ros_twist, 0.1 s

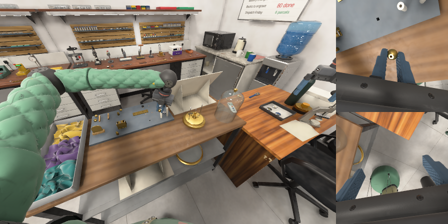R 618 -625 320, 0 0 -100, -40 -91 0, 110. L 658 87 161, 4 24 -97, -14 -96 -25, 18. Base. Head 4 41. Camera 146 1 600, 75 5 -66, 7 -100 0

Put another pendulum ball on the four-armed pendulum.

right_twist: {linear: {x: -0.002, y: 0.002, z: 0.003}, angular: {x: 0.00, y: 0.00, z: 0.00}}
right_gripper: {position: 0.110}
left_twist: {linear: {x: 0.050, y: -0.211, z: 0.056}, angular: {x: 0.07, y: -0.02, z: -0.10}}
left_gripper: {position: 0.011}
cmd_vel: {linear: {x: 0.000, y: 0.000}, angular: {z: 0.00}}
head: {pan: 0.00, tilt: 0.00}
